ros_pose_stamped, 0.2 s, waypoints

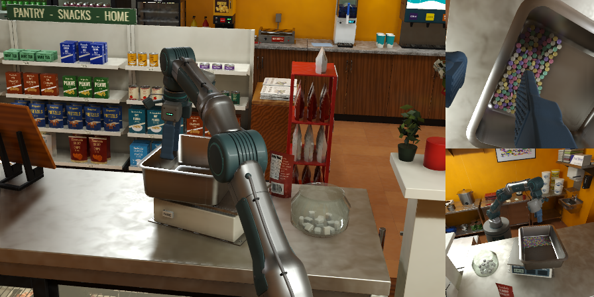R 596 369 265, 11 9 -99, 99 -2 11, 55. Camera -896 48 812, 93 11 -34, 13 -99 2
pose: {position: {x: 0.5961, y: 0.3685, z: 0.2646}, orientation: {x: 0.709, y: 0.701, z: 0.071, w: 0.006}}
gripper: {position: 0.0548}

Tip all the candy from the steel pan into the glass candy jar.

pose: {position: {x: 0.5979, y: 0.3738, z: 0.2534}, orientation: {x: 0.754, y: 0.653, z: 0.071, w: -0.002}}
